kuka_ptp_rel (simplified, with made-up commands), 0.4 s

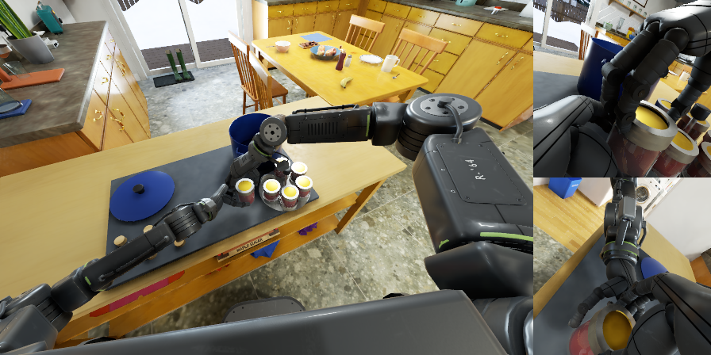R joints 93 28 -106 97 116 -45 -44, 457 17 133, -1 0 -100, -16 99 0, 49, tips 13 9 104, 21 70 105, 5 71 105, -9 36 47, -18 35 43. L joints 23 46 -57 119 12 -25 107, 456 21 83, 8 -89 -45, -100 -8 0, 53, tips 13 -6 105, 20 -72 106, 5 -71 106, -8 -33 55, -18 -33 50. Torso joints 719. Base. Camera 129 -8 583, 61 -8 -79, -12 -99 0

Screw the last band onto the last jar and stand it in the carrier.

R: PTP_REL {A1 12.14, A2 -1.09, A3 -15.13, A4 11.01, A5 -24.37, A6 18.70, A7 50.36}
R: GRIP(33.7)
L: PTP_REL {A1 -14.81, A2 -10.43, A3 11.10, A4 5.14, A5 -19.44, A6 -15.42, A7 6.77}
L: GRIP(32.6)
L: SET_thumb({thumb_x 2.0, thumb_y -30.8, thumb_z -7.0})
L: SET_index({index_x -0.9, index_y 13.6, index_z -2.1})
L: SET_middle({middle_x -0.1, middle_y 13.9, middle_z -3.8})
L: SET_ring({ring_x 0.0, ring_y 0.0, ring_z -1.4})
L: SET_little({little_x 0.8, little_y 0.0, little_z -2.1})
